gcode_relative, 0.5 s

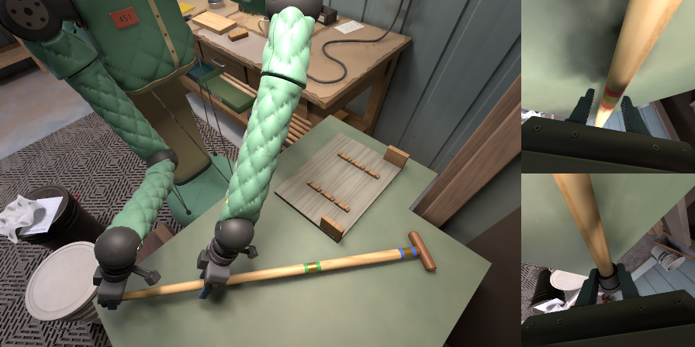R 637 -500 68, -5 -51 -86, 81 -52 26, 31. L 763 -313 50, -8 -61 -79, 80 -51 31, 46. Camera 1034 -270 752, -50 35 -80, 67 74 -9

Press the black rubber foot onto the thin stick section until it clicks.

T1 G91 G1 X-0.7 Y-0.1 Z-5.2 A0.5 B-0.4 C-0.2 S0.1
T2 G91 G1 X2.7 Y21.6 Z25.4
